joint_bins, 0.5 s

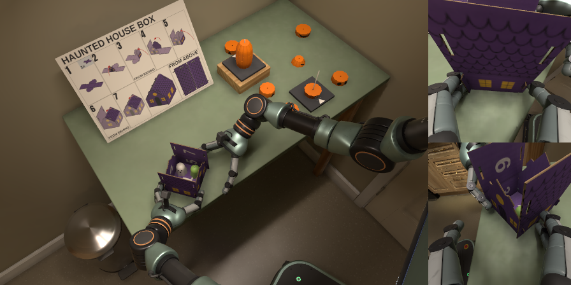R joints 17 6 60 63 -74 3, 543 -101 43, 20 80 -57, 95 -31 -10, 126, tips 0 -72 146, 12 75 145, -12 71 146. L joints 30 -6 35 62 -61 -10, 583 -16 29, 23 -83 -51, -95 -30 5, 93, tips 0 51 147, 12 -59 147, -12 -59 147. Torso joints 883. Base. Camera 274 220 931, 31 -40 -86, -84 -55 -4

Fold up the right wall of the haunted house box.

136 131 132 127 123 133 249 128 128 128 128 125 129 128 128 128 129 128 127 128 128 127 158 128 128 128 128 128 128 128 128 128 128 128 128 128
